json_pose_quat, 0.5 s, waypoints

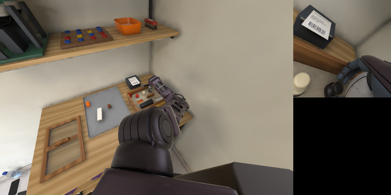R 103 -706 85, -1 -4 -100, 21 -98 4, 32, tips 13 17 105, 20 62 106, 5 62 105, -8 34 52, -18 33 48. Base. Head -83 49. Camera 58 -82 684, 8 -65 -75, -99 -12 0
{"arm": {"position": [0.103, -0.706, 0.085], "rotation": [0.020, 0.994, 0.104, -0.009], "gripper": 0.032, "thumb": [0.013, 0.017, 0.105], "index": [0.020, 0.062, 0.106], "middle": [0.005, 0.062, 0.105], "ring": [-0.008, 0.034, 0.052], "little": [-0.018, 0.033, 0.048]}, "base": [0.000, 0.000, 0.000], "head": [-1.448, 0.849]}

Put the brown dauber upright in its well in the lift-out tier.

{"arm": {"position": [0.107, -0.704, 0.103], "thumb": [0.013, 0.016, 0.105], "ring": [-0.009, 0.034, 0.055], "little": [-0.017, 0.033, 0.050]}}
